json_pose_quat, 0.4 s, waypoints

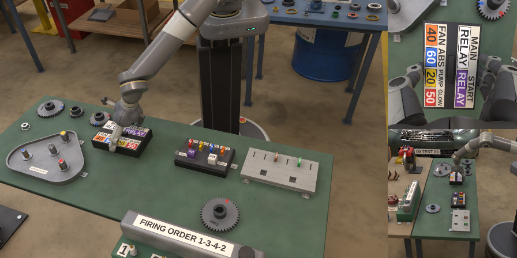R 464 -474 71, -16 -33 -93, -89 46 -1, 118, tips 0 -75 176, 30 66 178, 0 66 178, -30 66 178. Base. Camera 1395 -250 914, -73 4 -68, 12 99 -7
{"arm": {"position": [0.464, -0.474, 0.071], "rotation": [0.159, 0.511, -0.839, 0.101], "gripper": 0.118, "thumb": [0.000, -0.075, 0.176], "index": [0.030, 0.066, 0.178], "middle": [0.000, 0.066, 0.178], "ring": [-0.030, 0.066, 0.178]}, "base": [0.000, 0.000, 0.000]}

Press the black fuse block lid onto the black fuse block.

{"arm": {"position": [0.481, -0.432, 0.118], "rotation": [0.140, 0.644, -0.741, 0.128], "gripper": 0.103, "thumb": [0.000, -0.027, 0.174], "index": [0.030, 0.038, 0.177], "middle": [0.000, 0.037, 0.177], "ring": [-0.030, 0.037, 0.177]}}
